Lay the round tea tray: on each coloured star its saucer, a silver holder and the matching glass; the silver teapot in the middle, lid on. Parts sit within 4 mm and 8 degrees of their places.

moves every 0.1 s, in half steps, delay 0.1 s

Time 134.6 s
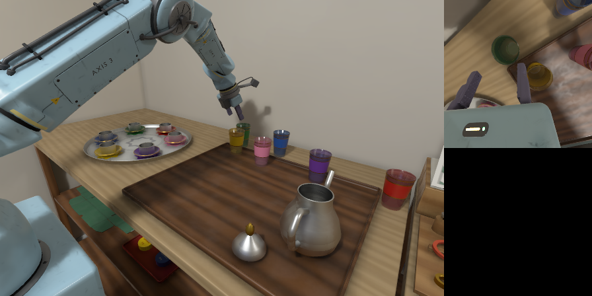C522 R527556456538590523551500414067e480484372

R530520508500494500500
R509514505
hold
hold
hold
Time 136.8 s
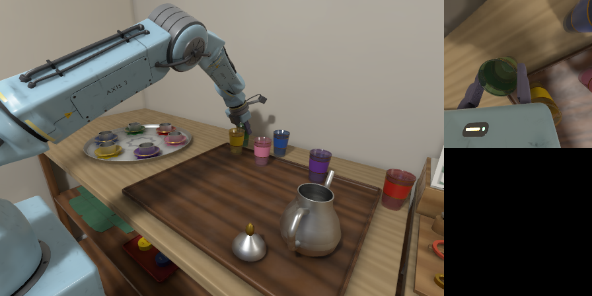C522 R530570458537590524553500415053e483494376

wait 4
R500486500
R500472500
R496456501
R488450505
R463454515500496500500
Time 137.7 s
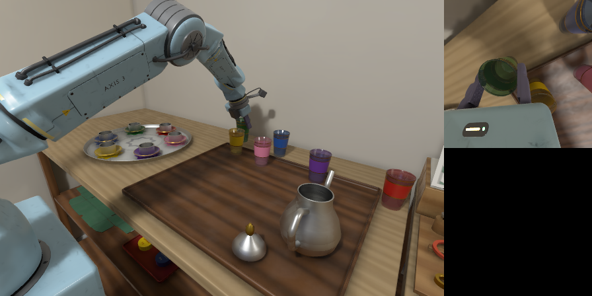C522 R530563459537590524553500415053e482491375

R437466524500494500500
R416476531500492500500e468474511
R405480536498490501500
R403484534498490501500
R402488535500492500500
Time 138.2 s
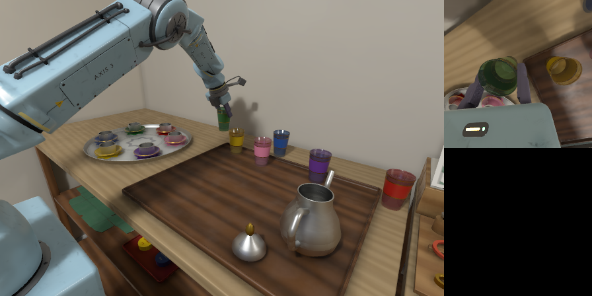C522 R510555466535590526559500419053e474484377

R403490537500490500500
R400492537500490500500
R402492535500490500500
R400492537500490500500
R403496537501492502500
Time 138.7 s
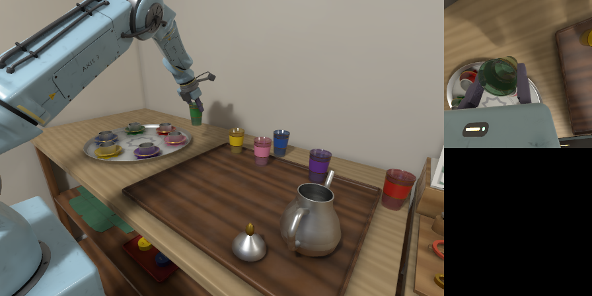C522 R482553476533590529566500425053e462479384

R403496537501490502500e462504526
R403496537500490500500e461508528
R403496537500490500500
R400496537500490500500
R402498535500490500500
